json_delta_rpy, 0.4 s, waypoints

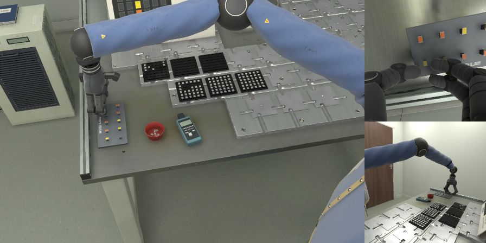R 983 81 26, 0 0 -100, -51 86 0, 13, tips 0 -19 159, 15 17 160, -15 17 160. Base. Camera 195 644 1046, 39 -50 -77, -82 -58 -3

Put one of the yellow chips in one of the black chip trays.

{"arm": {"position": {"x": 0.4, "y": -0.5, "z": -4.9}, "rotation": {"roll": -0.1, "pitch": -0.1, "yaw": 0.1}, "thumb": {"thumb_x": 0.0, "thumb_y": -0.6, "thumb_z": -0.1}, "index": {"index_x": 0.0, "index_y": 0.5, "index_z": 0.5}, "middle": {"middle_x": 0.0, "middle_y": 0.5, "middle_z": 0.5}}}
